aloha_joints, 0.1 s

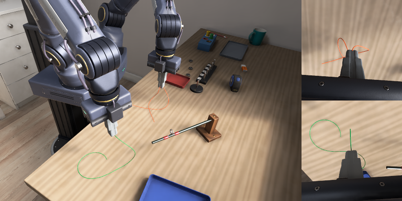R joints 15 8 -21 106 -11 55 5, 349 -434 881, 4 6 -100, 56 82 7, 0. L joints -34 54 17 81 -31 65 -38, 415 -131 855, 0 0 -100, 98 -19 0, 0. Torso joints 419. Camera 531 -775 1300, -18 76 -63, 96 28 6
[-0.591, 0.946, 0.301, 1.408, -0.533, 1.138, -0.657, 0.00, 0.258, 0.147, -0.361, 1.846, -0.198, 0.960, 0.080, 0.00, 0.419]

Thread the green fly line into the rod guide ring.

[-0.540, 0.971, 0.305, 1.453, -0.577, 1.076, -0.767, 0.00, 0.247, 0.170, -0.372, 1.822, -0.167, 0.960, 0.224, 0.00, 0.419]
